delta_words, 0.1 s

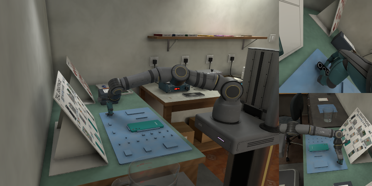R -155 436 1008, -1 100 3, -31 -3 95, 7, tips 15 25 91, 15 51 92, 5 37 57. Base. Camera 452, 0 30 95, 100 -1 0

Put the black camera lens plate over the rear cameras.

R up 7 close 7t500504499i501497499m500500500 B500500500
